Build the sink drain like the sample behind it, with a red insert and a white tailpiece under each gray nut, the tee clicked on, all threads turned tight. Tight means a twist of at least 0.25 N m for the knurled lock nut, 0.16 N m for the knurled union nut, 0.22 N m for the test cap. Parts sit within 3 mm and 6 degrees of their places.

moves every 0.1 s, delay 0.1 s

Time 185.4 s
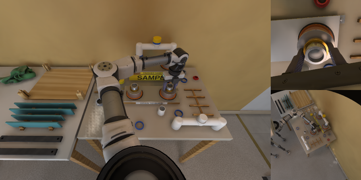C548 R553637374501600500600499503057e471574334

R499499500500561501510
R500499500500548501509
R500499500500531501500e501499500
R499499500500515500500
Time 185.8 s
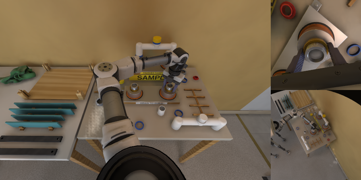C548 R553637374500600500567500425057e472575334

R499499500500506500500
hold
hold
hold
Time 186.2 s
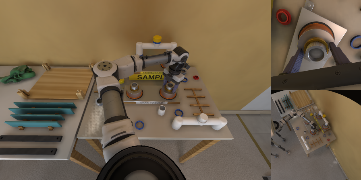C548 R553636374500600500560500420066e471574334

hold
R500500500500475500500
R500500500501451500500e500497500
R500501500501439500500
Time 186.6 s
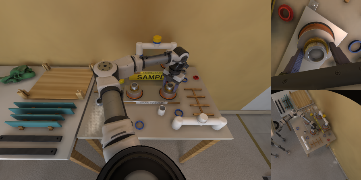C548 R553636374500600500576500435066e471574334

R500500500500439500500e500497500
R500500500500438500500
R500500500500438500500e501494500
R501501499500438500500
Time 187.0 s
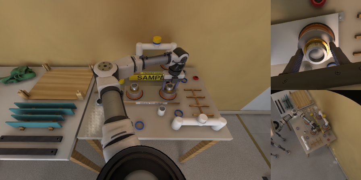C548 R553637374500600500599500516066e471574334

R500499500500438500500
R500499500500438501500e501495500
R500500500501438501500
R501500500501438500500e501494500
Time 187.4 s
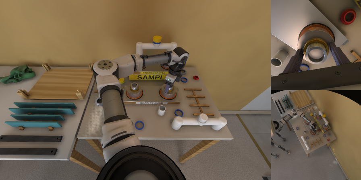C548 R553636374500600500551500586066e472572334

R500501500500438500500
R499500500500438500500e500497500
R500500500500438500500e501494500
R500500500501438500500
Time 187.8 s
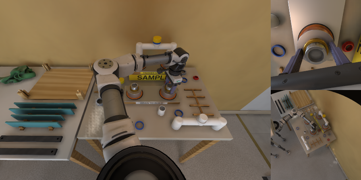C548 R553637374500600500457500590066e472570334

R500500500500438500500e501496500
R500500500500439500500
R500500500500439500500e502493500
R500500500501438500500
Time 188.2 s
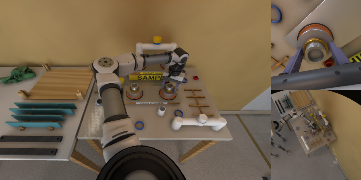C548 R553637374500600500407500535066e472569334

R500499500501438500500e502493500
R500500500500438500500
R500500500500441500484e500494499
R500501500500453500500
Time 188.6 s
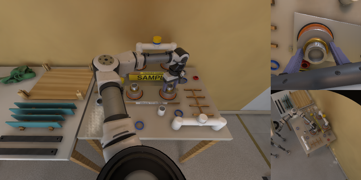C548 R553637374500600500418500443066e473566334

R500500500500473500500
R500500500500509500500
R500500500500542500500e499503500
R500500500500560500500
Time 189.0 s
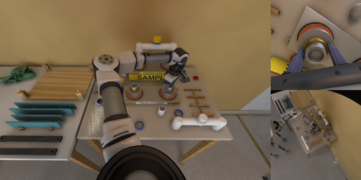C548 R553637374500600500422500437057e473566334

R500500500499563500500e499504500
R500500500499563500492
R500500500499563500500e499504500
R500500500500564500500
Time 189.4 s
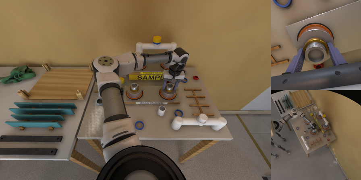C548 R553637374500600500402500520057e472568334

R500500500500564500500e499504500
R500500500500563500500
R500499500499563500500e499504500
R500499500499563500500
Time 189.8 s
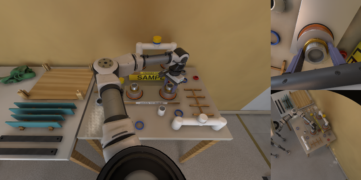C548 R553637374500600500454500589057e472570334

R500499500499563500500e500501500
R500499500499563500500
R500500500499564500500e500501500
R500500500499564500500
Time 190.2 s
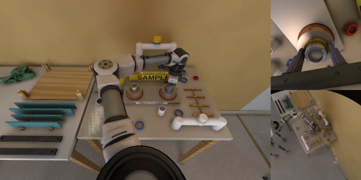C548 R553637374500600501541500591056e472572334

R500500500499563500500e500502500
R500500500499563500500
R499500500499562500500e500501500
R499500500499554501500
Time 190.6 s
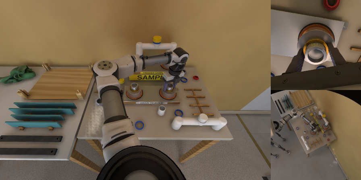C548 R553637374501600500597499526056e471573334

R500500500500545501500
R500500499500538500500
R499500499500530501500
R499500500500517501500
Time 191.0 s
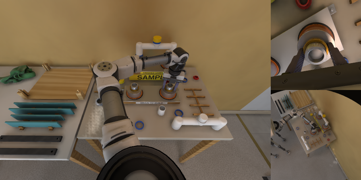C548 R553637374501600500595499468057e471574334

hold
hold
R500500500500504500510
R500500500500504500509
hold
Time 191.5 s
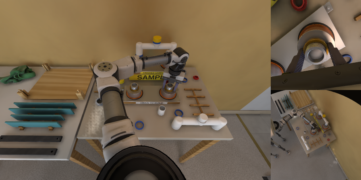C548 R553637374500600500592500462057e471575334

hold
hold
hold
hold
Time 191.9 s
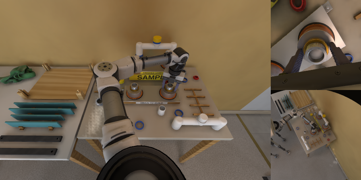C548 R553637374500600500591500459065e471575334

hold
R499487500e501488500
R499475500500497500473
R500471503500480500500
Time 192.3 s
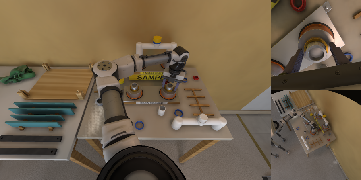C548 R553634374500600500591500459065e471573334

R502478506500461500500e506488501
R503486511500448500500e509489502
R503493513500445501500e510491502
R502498514500444500500e510496503
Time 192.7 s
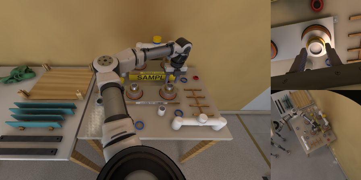C548 R554626377500600500599500514039e473568334

R503500514500444500500e511495503
R503501514500444500500e511497503
R503501513501444500500e509497502
R503503512501444500500e509497502
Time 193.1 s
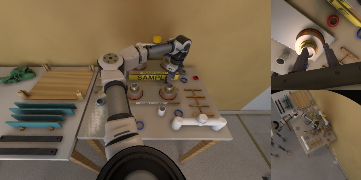C548 R555626383500600499560500580038e477566335

R502503513501443501500e510498502
R503503513500444501500e511499502
R503504513500444500500e510500502
R503504514501444500500e511498502
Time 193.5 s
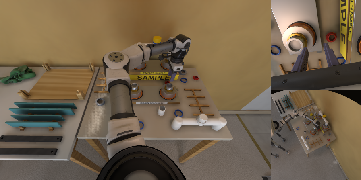C548 R556627388500600500485500599038e481565336

R503505515501444500500e513500503
R504508517500444500500e515503503
R504513519500449500500e518507504
R505523522500467501500e521513503
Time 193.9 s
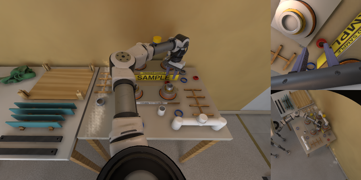C548 R558630396500600500414501552038e489566337

R505533523
R504535516500498500500
R502529508
R500516502
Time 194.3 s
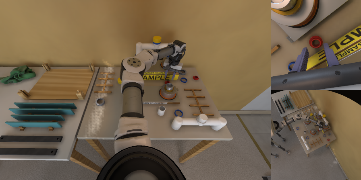C548 R559642402500600499409500541038e496573339

R500506500
hold
R500500500
R500501500
R500508500501498500500
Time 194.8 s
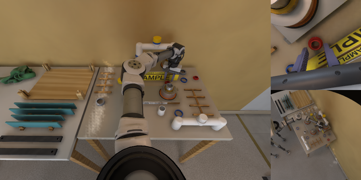C548 R559645403500600500409500541038e496575339

R501515499500497500500
R501518499500496500500
R501516500500497500500e503504501
R500510500e502501500
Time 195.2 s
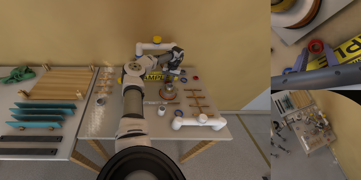C548 R559650403500600500407500537038e496578339

R500504500e501500500
R500502500500500500487e500503500
Re499501499
hold
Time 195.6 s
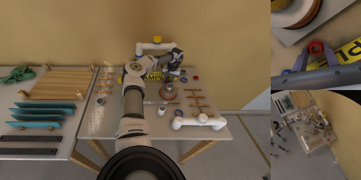C548 R560651403500600500407500537038e497578339

hold
hold
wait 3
R499490500
R499476499
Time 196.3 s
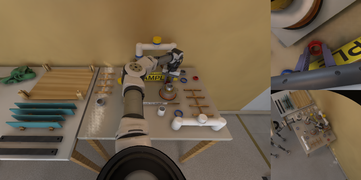C548 R560652403500600500407500537030e497579339

R499460494
R498453488e485473497
R495453479e478469495
R493458470e471470492
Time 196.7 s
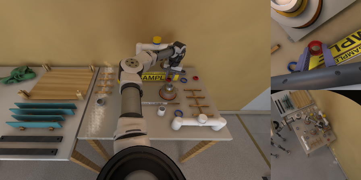C548 R559639400500600501407500537030e493572338

R491464462e468474491
R491471458e467477489
R491482457e470482489
R492492462500499500500
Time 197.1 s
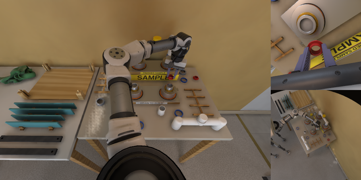C548 R556623386500600501407500537030e481560335

R494505474
R497513486
R500514495
R500508499
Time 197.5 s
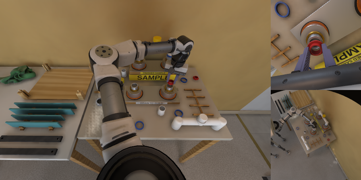C548 R553624374500600500407500536030e473558332

R500503500
hold
hold
hold
R500501500
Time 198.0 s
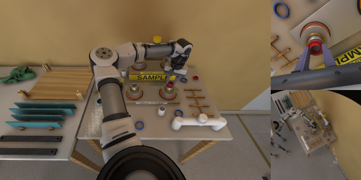C548 R553626374500600500407500536030e473559333

R500502500
R500503500
R500503500
R500502500
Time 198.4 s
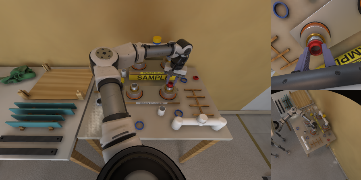C548 R553627374500600500407500536030e473560333

R500502500
R500502500
R500503500
R500504500
R500506500
R500507500
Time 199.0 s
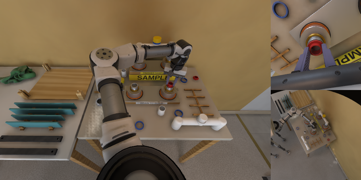C548 R553627374500600501407500536030e473560333

R500507500
R500506500
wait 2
R500509500
R500511500
R500513500
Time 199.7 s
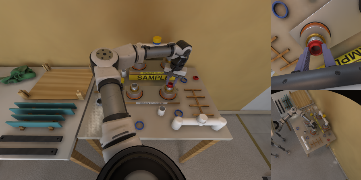C548 R553628374500600501407500536030e473561333

R500514500
R500516500
R500518500
R500519500e501504501
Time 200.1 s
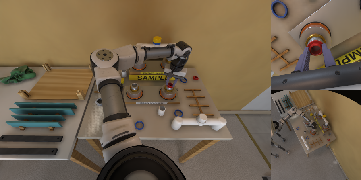C548 R553629375500600501407500536030e473561334

R500521500e500506501
Re502507502
hold
hold
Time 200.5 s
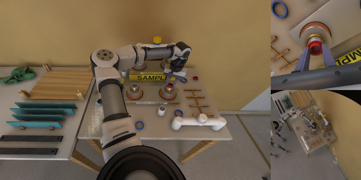C548 R554629375501600501407500536030e473561334

hold
R500516500
R500511500
R500504500
R500499500
R500498500
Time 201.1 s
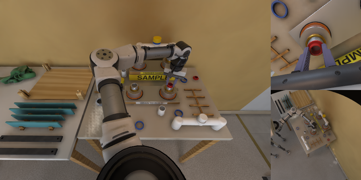C548 R553629374501600501407500536030e473561333

hold
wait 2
R500500500500501500514
hold
hold
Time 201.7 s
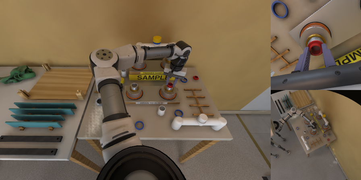C548 R553629374501600500407500536030e472561333

hold
R500500500500500501500
hold
hold
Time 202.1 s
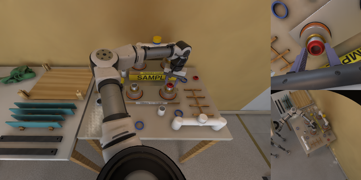C548 R553629374500600500407500537044e473561333

hold
R499492499500499500512
R498483496
R493482485500497500500e487486492
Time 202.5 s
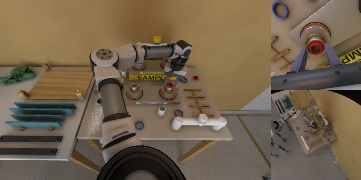C548 R553626374500600500407500536044e473560333

R487489472500494500500e478485488
R482498462500491500500e471488485
R480504457500489500500e470491484
R480510455500487500500e471495484
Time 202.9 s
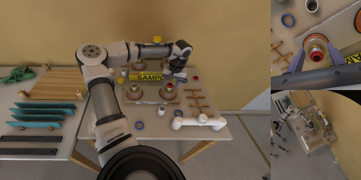C548 R547623362500600501404500527056e465555329

R480514456499487500500e473496484
R482520460499489499500e477500486
R485525467499491500500e482503490
R491526479500494500500e490507496
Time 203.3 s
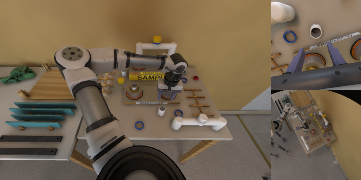C548 R539630345500600500401500510056e454553322

R496522490500497500500
R499513497
hold
hold
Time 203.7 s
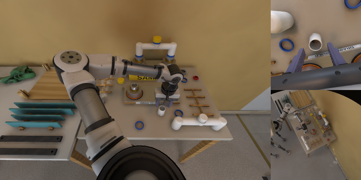C548 R537637341500600500400500506056e452556321

hold
R501512501
R501524501
R501529500
R501525500e503511505
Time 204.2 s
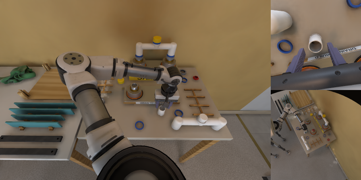C548 R538642341500600500400500506056e452559323

R500516500
R500507500
hold
hold
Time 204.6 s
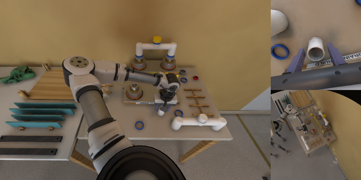C548 R538649341500600500400500506056e453562324

R500500500500500500477
hold
hold
hold
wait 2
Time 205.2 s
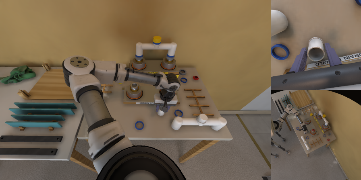C548 R538649341500600500400500506037e453562324

hold
hold
R500486500
R500471503
R504457510e500479495
